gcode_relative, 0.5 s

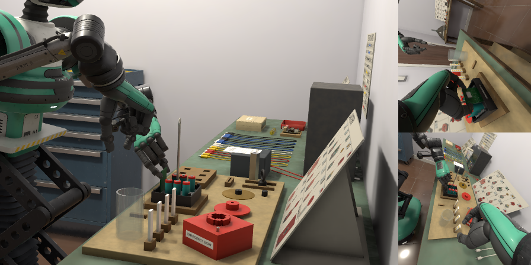R 448 -366 235, -15 8 -99, 48 88 0, 13, tips 15 27 124, 15 67 126, 7 43 74, -10 40 66, -22 39 59. L 430 -46 100, 60 0 -80, 1 100 1, 25, tips 15 -19 124, 15 -73 125, 6 -45 62, -10 -43 56, -22 -42 51. Base. Camera 800 -1215 438, -23 95 -19, 97 24 4

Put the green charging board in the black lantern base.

T2 G91 G1 X0.3 Y-0.7 Z-7.0 A0.5 B0.7 C0.5 S9.6
